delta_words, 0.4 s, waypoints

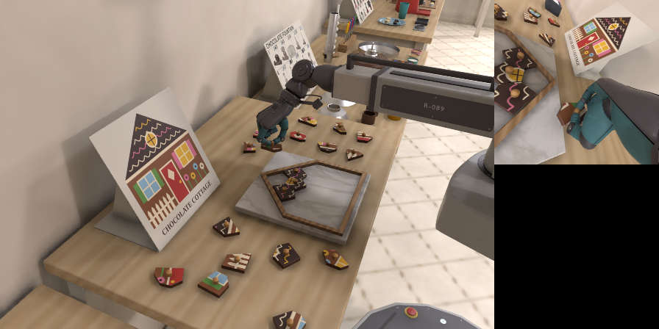R 94 655 1092, 0 100 1, -88 0 -47, 0, tips 18 36 104, 19 58 104, 7 32 71, -8 28 65, -17 31 57. Base. Camera 721, 2 55 83, 100 -4 0

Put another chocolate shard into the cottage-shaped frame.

R right 50 near 100 tipnear 1 ccw 38 tipright 1t501503497i501494497m500500501r500500499l500500501
